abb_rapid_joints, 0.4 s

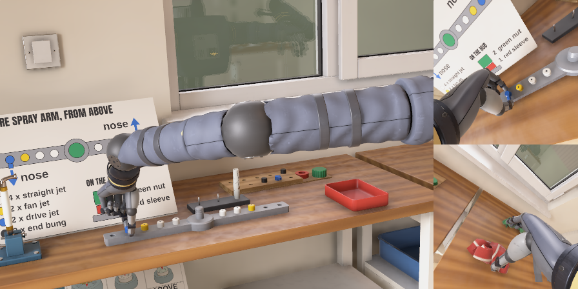R joints 87 40 -62 108 -118 98 -122, 558 -155 1052, 0 0 -100, 100 0 0, 96, tips 15 -12 123, 21 106 124, 4 106 125, -13 107 122, -28 104 102. L joints 66 85 -83 49 122 -43 -37, 449 758 831, 0 0 -100, -98 -21 0, 14, tips 15 -27 124, 16 -67 125, 7 -44 71, -10 -40 63, -21 -39 57. Torso joints 616. Base. Camera -806 761 1314, 96 -16 -24, -18 -98 -6
T_ROB_R: MoveAbsJ [87.3,40.0,-62.5,107.9,-118.2,98.2,-121.5], vmax, fine, tool0;
T_ROB_R: g_MoveTo 96.0;
T_ROB_R: Set_thumb [15.0,-12.0,123.1];
T_ROB_R: Set_index [21.1,105.6,124.2];
T_ROB_R: Set_middle [4.0,106.3,125.3];
T_ROB_R: Set_ring [-12.5,106.7,121.6];
T_ROB_R: Set_little [-28.1,104.4,102.2];
T_ROB_L: MoveAbsJ [65.9,85.0,-83.1,49.1,121.6,-43.3,-36.7], vmax, fine, tool0;
T_ROB_L: g_MoveTo 13.5;
T_ROB_L: Set_thumb [15.1,-27.1,124.1];
T_ROB_L: Set_index [15.5,-67.3,125.1];
T_ROB_L: Set_middle [6.7,-43.9,71.1];
T_ROB_L: Set_ring [-9.7,-40.4,62.5];
T_ROB_L: Set_little [-21.1,-39.1,56.8];
Set_torso [616.1];
Set_base [0.0,0.0,0.0];

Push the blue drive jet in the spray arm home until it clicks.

T_ROB_L: MoveAbsJ [66.4,85.3,-82.8,49.4,120.6,-43.9,-36.0], vmax, fine, tool0;
T_ROB_L: g_MoveTo 17.5;
T_ROB_L: Set_thumb [15.0,-24.3,124.1];
T_ROB_L: Set_index [15.4,-68.9,125.1];
T_ROB_L: Set_middle [5.7,-43.8,74.1];
T_ROB_L: Set_ring [-9.7,-40.4,64.8];
T_ROB_L: Set_little [-21.1,-39.1,58.8];
Set_base [0.1,0.0,0.0];
